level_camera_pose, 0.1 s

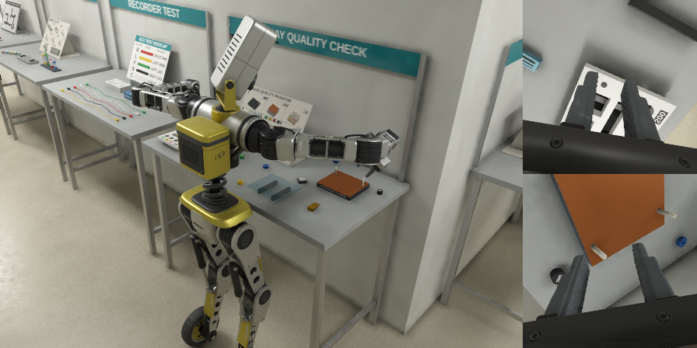R 419 859 1562, -23 85 47, -61 -50 61, 45. L -312 874 2021, 7 100 -3, -54 1 -84, 25. Base. Camera 984, 0 49 87, 100 0 0
R605715641477585547439450561045 L422719755507600497446501416025 B500500500

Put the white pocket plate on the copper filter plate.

L408719763503600499435501424025
